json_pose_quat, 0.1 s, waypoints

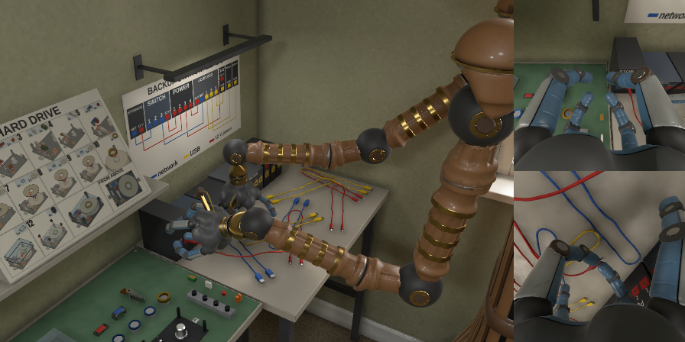R 736 105 41, -3 -7 -100, 90 -44 0, 5, tips 0 -14 161, 127 0 171, 0 10 161, -119 0 176. L 771 375 170, 90 -1 -44, 31 -71 64, 42, tips 0 31 179, 31 0 179, 0 -31 179, -31 0 179. Base. Camera -9 1240 1011, 45 -74 -49, -85 -52 0
{"right": {"position": [0.736, 0.105, 0.041], "rotation": [0.020, 0.849, 0.527, -0.031], "gripper": 0.005, "thumb": [0.000, -0.014, 0.161], "index": [0.127, 0.000, 0.171], "middle": [0.000, 0.010, 0.161], "ring": [-0.119, 0.000, 0.176]}, "left": {"position": [0.771, 0.375, 0.170], "rotation": [0.205, 0.786, 0.323, 0.485], "gripper": 0.042, "thumb": [0.000, 0.031, 0.179], "index": [0.031, 0.000, 0.179], "middle": [0.000, -0.031, 0.179], "ring": [-0.031, 0.000, 0.179]}, "base": [0.000, 0.000, 0.000]}

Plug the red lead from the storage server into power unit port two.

{"right": {"position": [0.736, 0.105, 0.040], "rotation": [0.020, 0.849, 0.527, -0.032], "gripper": 0.000, "thumb": [0.000, -0.008, 0.156], "index": [0.120, 0.000, 0.175], "middle": [0.000, 0.001, 0.154], "ring": [-0.116, 0.000, 0.177]}, "left": {"position": [0.771, 0.375, 0.171], "rotation": [0.204, 0.786, 0.324, 0.486]}, "base": [0.000, 0.000, -0.001]}
